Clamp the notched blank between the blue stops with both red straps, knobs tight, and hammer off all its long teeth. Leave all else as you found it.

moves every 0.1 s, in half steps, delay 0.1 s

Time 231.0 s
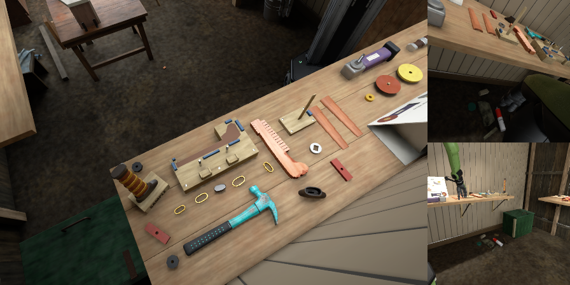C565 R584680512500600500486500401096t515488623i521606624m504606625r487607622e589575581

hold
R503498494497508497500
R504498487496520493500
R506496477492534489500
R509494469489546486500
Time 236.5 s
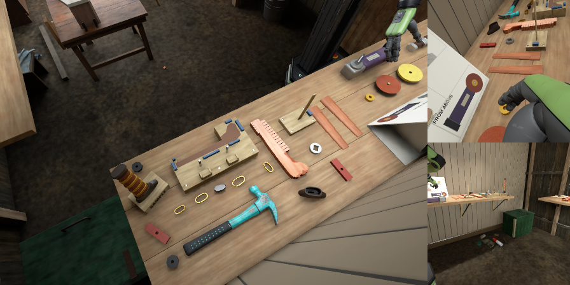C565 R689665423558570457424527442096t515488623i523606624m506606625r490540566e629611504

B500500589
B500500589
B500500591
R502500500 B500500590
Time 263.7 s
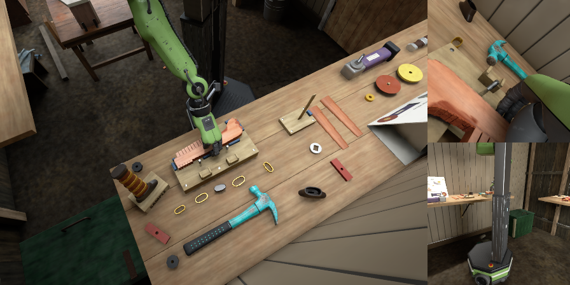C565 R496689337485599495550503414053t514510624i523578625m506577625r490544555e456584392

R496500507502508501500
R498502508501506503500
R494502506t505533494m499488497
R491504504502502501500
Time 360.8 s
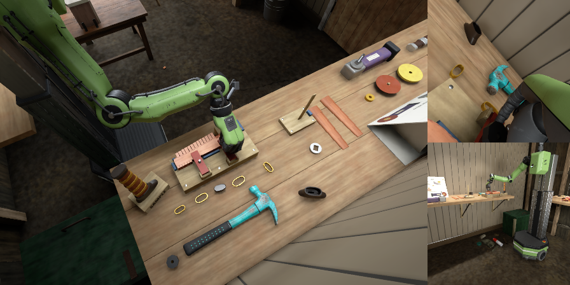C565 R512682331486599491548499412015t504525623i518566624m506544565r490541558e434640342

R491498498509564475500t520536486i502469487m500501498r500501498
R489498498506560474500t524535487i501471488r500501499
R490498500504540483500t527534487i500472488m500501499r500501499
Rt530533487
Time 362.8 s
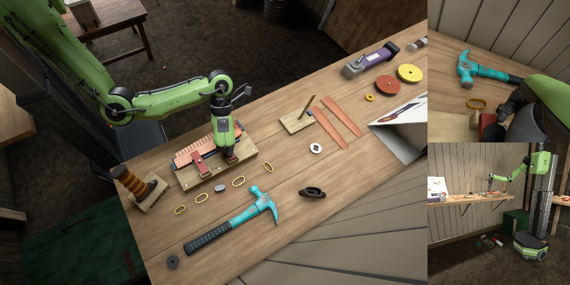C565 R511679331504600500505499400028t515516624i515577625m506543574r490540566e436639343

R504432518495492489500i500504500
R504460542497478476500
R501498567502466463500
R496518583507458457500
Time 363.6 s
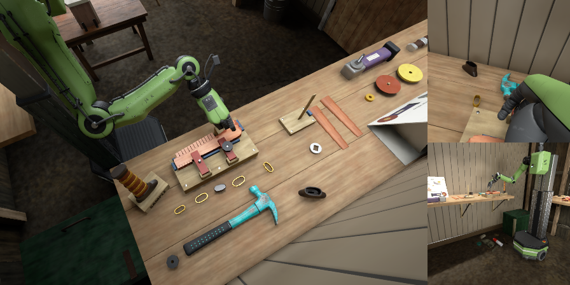C565 R512673355543589517544495411035t515512624i515581625m506543574r490540566e415644332

R479520581527452467500
R473518580530452471500
R472516576529454475500
R471510562524462480500
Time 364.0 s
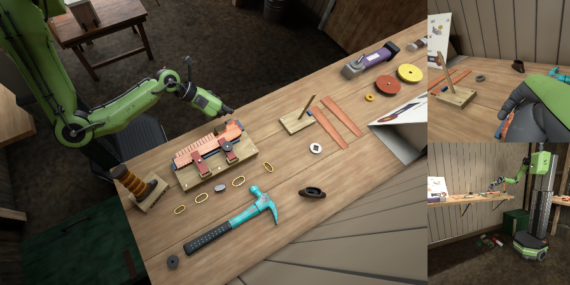C565 R508675371550574544568498427035t515512624i515581625m506543574r490540566e405643327

R475506545519472485500
R485502522512484491500
hold
hold
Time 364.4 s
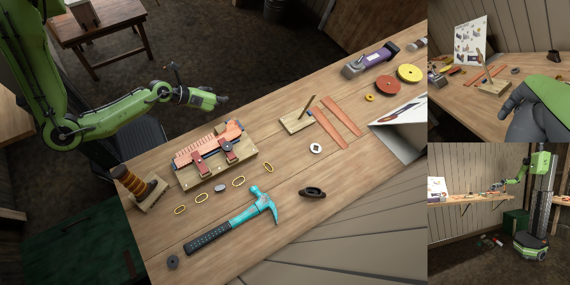C565 R503676381546561565582498443035t515512624i515581625m506543574r490540566e399642324

R500502500
B500500499
B500500489
B500500471
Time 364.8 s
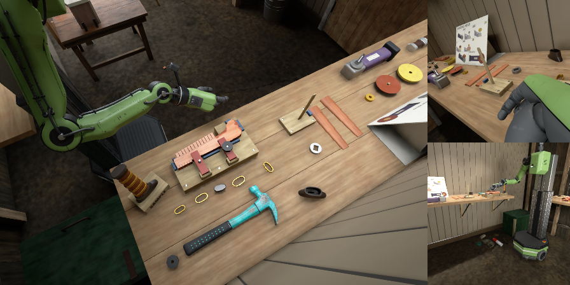C565 R503676381546561564582498443035t515512624i515581625m506543574r490540566e398642324

R500500498 B500500455
R499500496 B500500451
B500500460
B500500479
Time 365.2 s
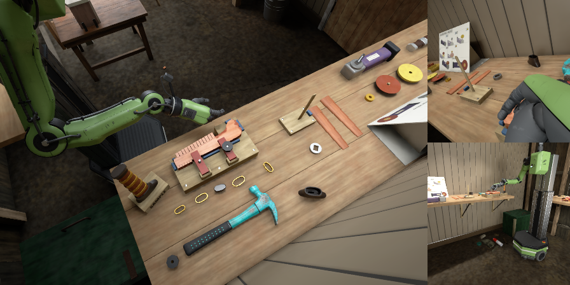C565 R498676363554561558574499433035t515512624i515581625m506543574r490540566e386642319

hold
R501500504
hold
hold
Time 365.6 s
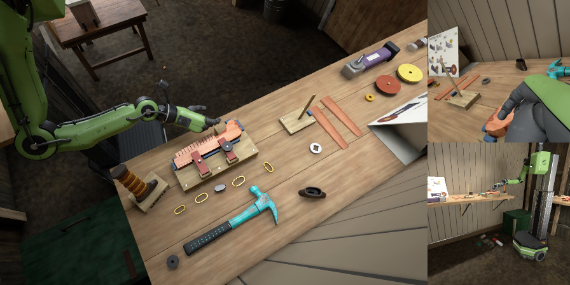C565 R497676360555561557573499432035t515512624i515581625m506543574r490540566e386642319

hold
hold
R478510504506490498500
R452520508512480498500
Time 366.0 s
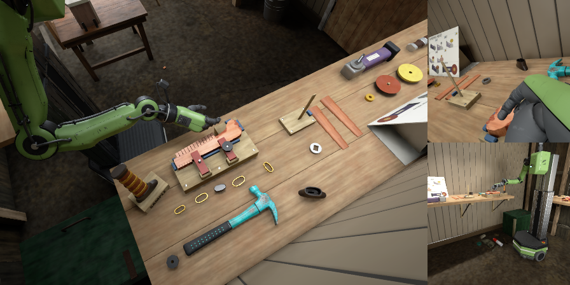C565 R497676360555561558573499432035t515512624i515581625m506543574r490540566e385641318

R420528509519468499500
R399530511526460501500
R386530510532458505500
R383526502533458509500
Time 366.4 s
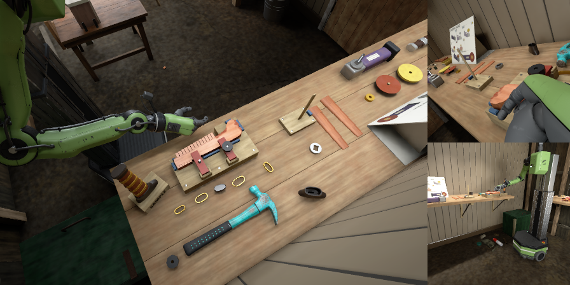C565 R479682363538550578588507452035t515512624i515581625m506543574r490540566e376629308

R382522488534460510500
R384516472534464510500
R392510454533470507500
R399506438534474504500
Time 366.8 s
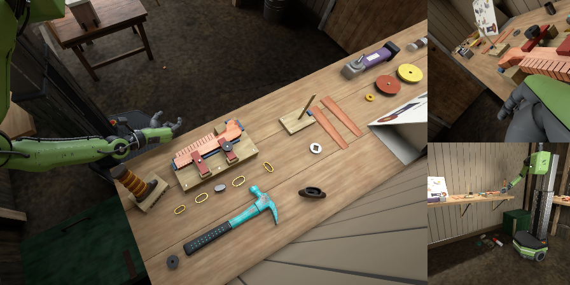C565 R457686362515534593595521477035t515512624i515581625m506543574r490540566e373621303

R401498431531480503500
R398490430529482504500
R400488425524486508500
R406492416518490512500
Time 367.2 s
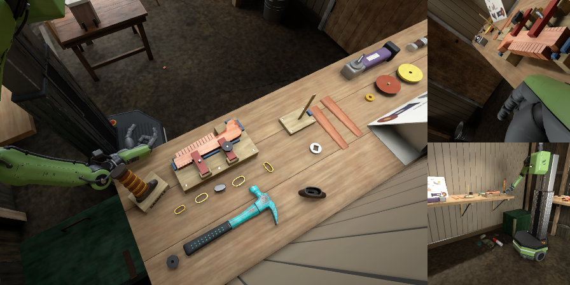C565 R432685346498510599596527499035t515512624i515581625m506543574r490540566e368616301

R417494408508492516500
R427494400502494516500
R437492393495498519500
R446488388488500520500
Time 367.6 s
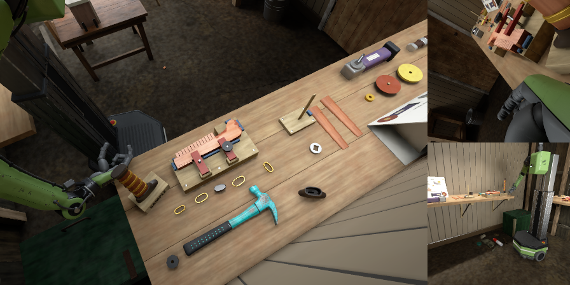C565 R415683326493505600592538504035t515512624i515581625m506543574r490540566e367612299

R464486383480502521500
R482490381474506521500
R507492379469510519500
R528494384463512514500
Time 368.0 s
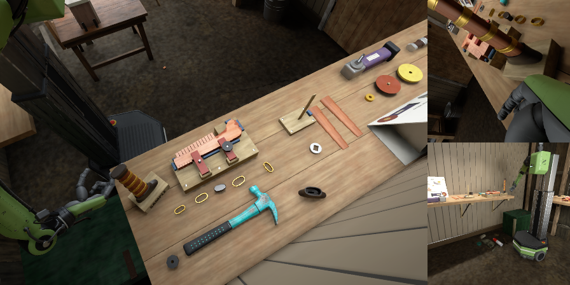C565 R408682301495520598585552494035t515512624i515581625m506543574r490540566e372607297

R553502392459516511500
R571506400458520508500
R583508410458522503500
R590508416461524500500
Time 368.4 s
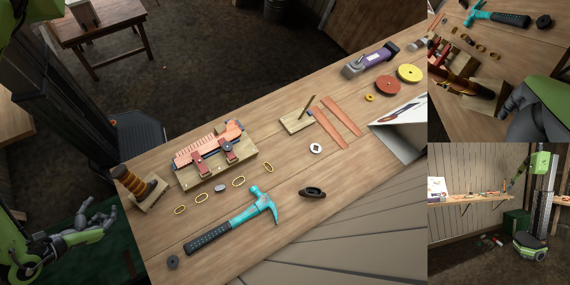C565 R418682281502544590580553472035t515512624i515581625m506543574r490540566e378604296

R596506420460526496500
R598502421461528494500
R600494425463528493500
R599488428464530490500
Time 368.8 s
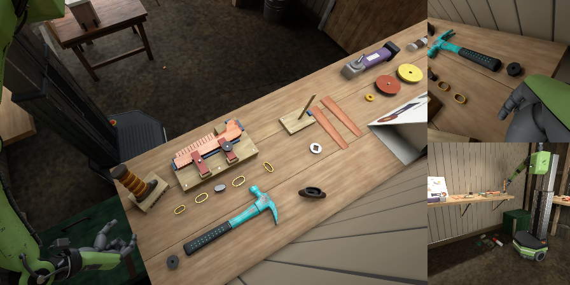C565 R440684261520568570572538442035t515512624i515581625m506543574r490540566e388602295

R593484436468528489500
R584480444472526489500
R571478451475524490500
R560478460479522491500
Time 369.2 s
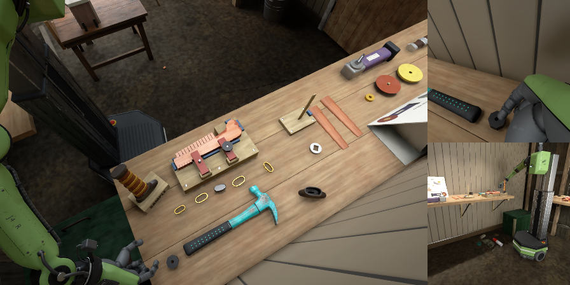C565 R456681249534579551563522425035t515512624i515581625m506543574r490540566e392601295

R534484476487514494500
R512494493
hold
R501500502499500498500
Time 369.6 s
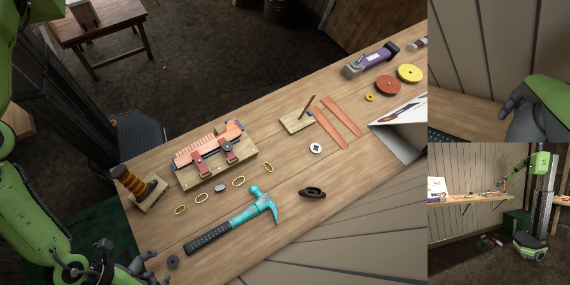C565 R465678243542581540555512418035t515512624i515581625m506543574r490540566e395600295

hold
hold
R498500501
R498510501e498510501
R498526501e498526501
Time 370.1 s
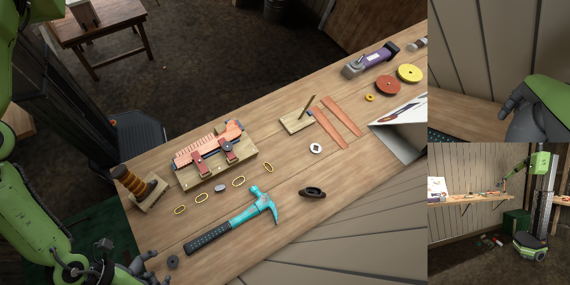C565 R465678243543581540556511418035t515512624i515581625m506543574r490540566e395601295

R500542500e498540501
R502552499e498548501
R502554499e498550501
R502550499e498548501
